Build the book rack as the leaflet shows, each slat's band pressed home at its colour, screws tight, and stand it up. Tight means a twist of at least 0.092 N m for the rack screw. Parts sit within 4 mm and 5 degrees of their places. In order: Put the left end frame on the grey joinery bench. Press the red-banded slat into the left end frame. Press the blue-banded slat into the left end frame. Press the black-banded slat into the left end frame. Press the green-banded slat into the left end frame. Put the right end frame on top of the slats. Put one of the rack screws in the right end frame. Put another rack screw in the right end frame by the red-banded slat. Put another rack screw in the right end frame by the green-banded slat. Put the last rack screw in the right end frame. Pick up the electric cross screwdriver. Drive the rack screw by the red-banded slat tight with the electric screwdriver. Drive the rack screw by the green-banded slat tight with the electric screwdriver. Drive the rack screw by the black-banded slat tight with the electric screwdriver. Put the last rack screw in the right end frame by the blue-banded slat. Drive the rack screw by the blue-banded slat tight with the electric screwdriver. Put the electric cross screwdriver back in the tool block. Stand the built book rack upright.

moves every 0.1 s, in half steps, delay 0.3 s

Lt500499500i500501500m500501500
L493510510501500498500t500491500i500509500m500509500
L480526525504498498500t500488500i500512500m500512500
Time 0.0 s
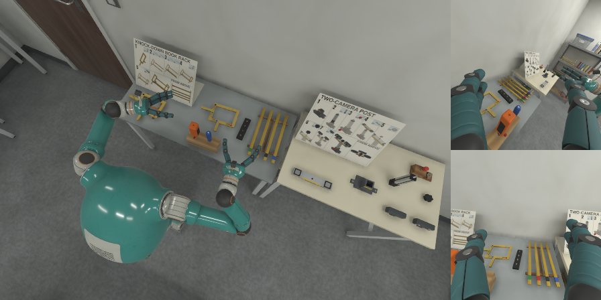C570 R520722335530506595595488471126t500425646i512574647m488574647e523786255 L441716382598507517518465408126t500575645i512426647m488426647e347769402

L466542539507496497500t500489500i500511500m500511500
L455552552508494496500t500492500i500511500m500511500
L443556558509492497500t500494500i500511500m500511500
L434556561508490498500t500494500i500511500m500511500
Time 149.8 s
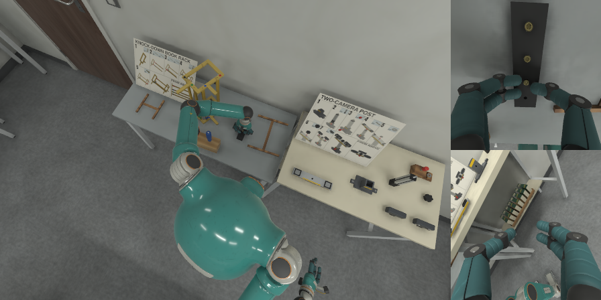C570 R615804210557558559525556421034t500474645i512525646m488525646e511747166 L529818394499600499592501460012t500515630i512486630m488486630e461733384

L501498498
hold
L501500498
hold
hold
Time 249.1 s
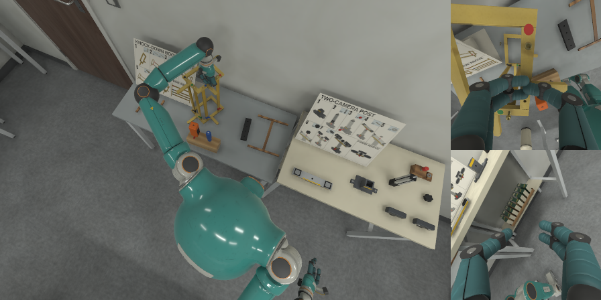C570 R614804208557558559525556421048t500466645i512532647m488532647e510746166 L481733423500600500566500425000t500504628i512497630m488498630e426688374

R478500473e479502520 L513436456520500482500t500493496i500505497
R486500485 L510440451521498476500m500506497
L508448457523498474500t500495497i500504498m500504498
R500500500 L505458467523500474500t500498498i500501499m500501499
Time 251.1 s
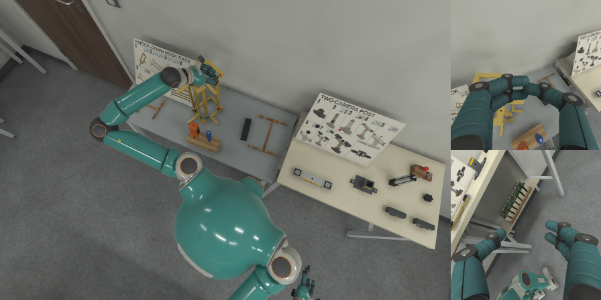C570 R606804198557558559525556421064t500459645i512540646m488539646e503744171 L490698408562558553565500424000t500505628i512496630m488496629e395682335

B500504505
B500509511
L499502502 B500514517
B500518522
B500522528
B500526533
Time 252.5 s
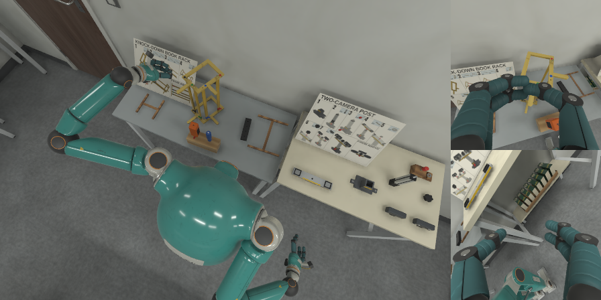C570 R596804237542558570542556428064t500459645i512540646m488539646e502744187 L436698415548558566580500441000t500505628i512496630m488496629e360682322

Lm500501500 B499533542
B499531539
B500528535
B500524531
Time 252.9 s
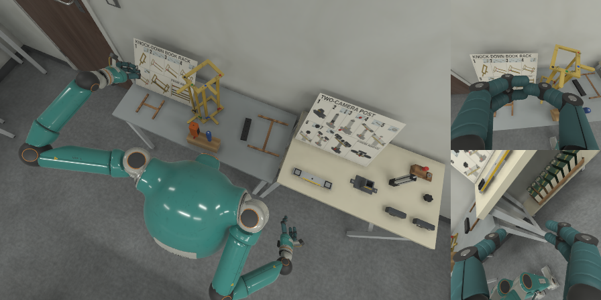C570 R585804260531558575552556435064t500459645i512540646m488539646e499744197 L401698413539558572588500452000t500505628i512497630m488496629e339682310

B500520526
B500517521
B500513516
B500508510
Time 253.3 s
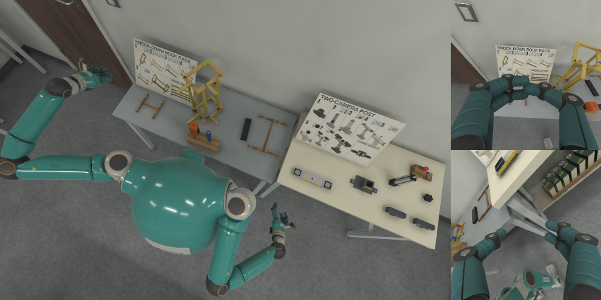C570 R574804276523558578559555441064t500459645i512540646m488539646e496744204 L375698409531558576593500462000t500505628i512497630m488497629e325682299

hold
hold
hold
Lt500499500
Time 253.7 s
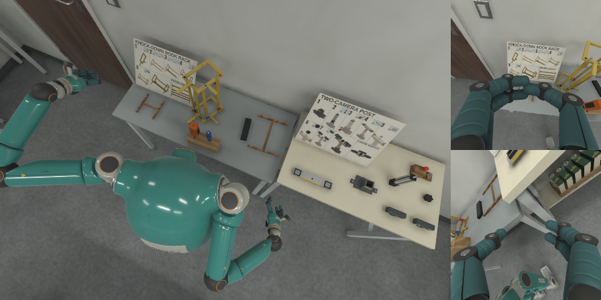C570 R569803283519558579562555444064t500459645i512540646m488539646e494744207 L363698405527558577594500467000t500505628i512497630m488497629e319682294

hold
hold
hold
hold
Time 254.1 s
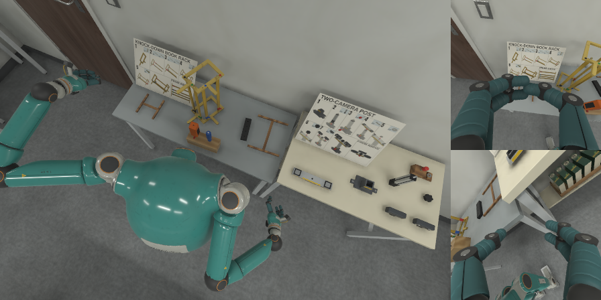C570 R569804283519558579562556444064t500459645i512540646m488539646e494744207 L363698405527558577595500467000t500505628i512497630m488497629e319682294

hold
hold
hold
hold
Lm500500501
hold
Lt500501500
hold
Lt500501500
Lt500499500
Lm500500499
hold
hold
hold
hold
hold
hold
hold
hold
hold
hold
hold
hold
Lm500501500
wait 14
Li500499500
hold
Li500500499
Li500501500
Li500501500
hold
hold
hold
hold
R492494522497496508500e508510503
R484486547494492515500e527510499
R478480567490488522500e561498489
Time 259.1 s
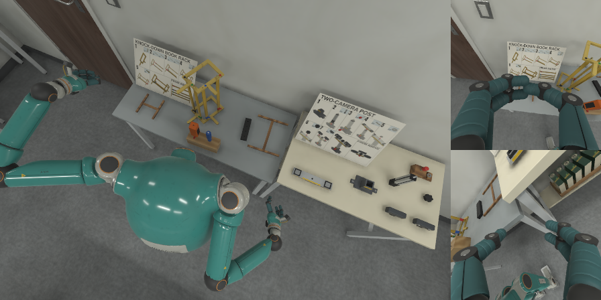C570 R569804283519558579562556444064t500459645i512540646m488539646e494744207 L363698405527558577595500467000t500505629i512496630m488497630e319682294

R473478581487486525500
R470476589487486530500
R469474588486486531500
R468472585487484530500
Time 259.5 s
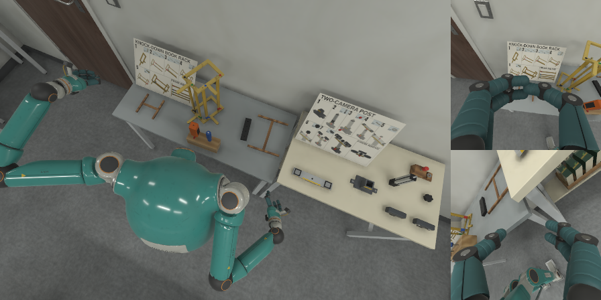C570 R566801292509563577559559445064t500459645i512540646m488539646e501745206 L363698405527558577595500467000t500505629i512496630m488497630e319682294

R468468585485486529500
R467462587482486529500
R466458585482486529500
R462456580481486528500
